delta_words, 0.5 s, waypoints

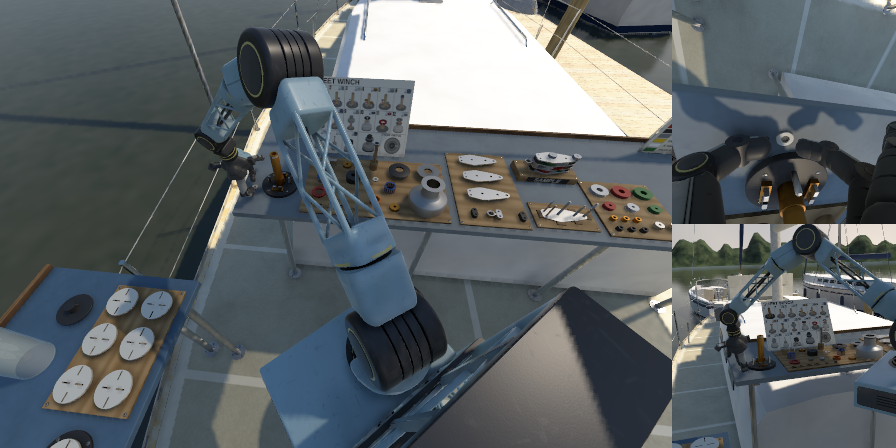R -328 762 778, 17 97 18, -4 -18 98, 28, tips 0 -27 157, 30 125 157, 0 24 160, -30 124 157. Base. Camera 770, 0 79 61, 100 0 0

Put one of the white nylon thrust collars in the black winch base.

R right 2 up 6 near 1 tipnear 8 cw 1 open 1t500500500i500500500m500500500r500500500 B500500500
